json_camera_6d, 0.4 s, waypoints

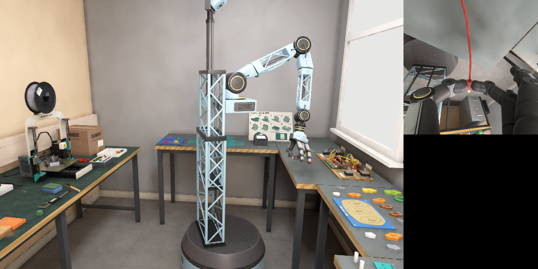R 590 153 1752, -20 97 -11, 38 -2 -92, 4, tips 0 -18 157, 30 94 176, 0 10 160, -30 96 176. Base. Camera 635, 0 -98 -21
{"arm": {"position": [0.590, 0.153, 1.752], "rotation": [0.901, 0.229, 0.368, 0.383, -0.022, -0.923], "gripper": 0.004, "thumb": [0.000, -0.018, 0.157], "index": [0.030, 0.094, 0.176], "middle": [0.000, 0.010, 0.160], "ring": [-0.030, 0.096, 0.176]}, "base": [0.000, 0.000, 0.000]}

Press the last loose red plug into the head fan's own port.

{"arm": {"position": [0.609, 0.202, 1.735], "rotation": [0.888, 0.047, 0.457, 0.454, 0.054, -0.889], "gripper": 0.000, "thumb": [0.000, -0.012, 0.154], "index": [0.030, 0.094, 0.176], "middle": [0.000, -0.001, 0.154], "ring": [-0.030, 0.096, 0.176]}, "base": [0.000, 0.000, 0.001]}
